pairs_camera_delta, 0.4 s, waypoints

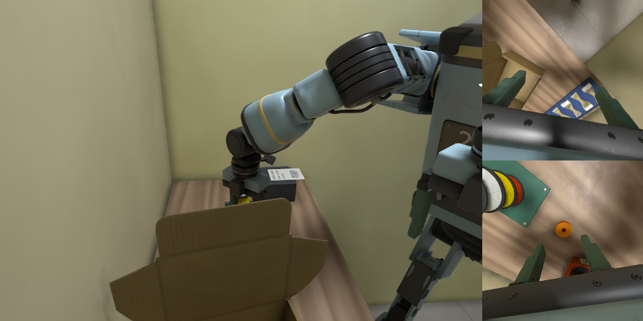R 10 137 827, 0 89 46, 80 28 -53, 56. L 270 112 372, 0 89 45, 59 36 -72, 110. Camera 602, 1 -89 -45

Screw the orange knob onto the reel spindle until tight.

R: position x=-2 y=+80 z=+37 rotation rx=-0.4 ry=+2.9 rz=+1.8 | L: position x=+0 y=+0 z=+0
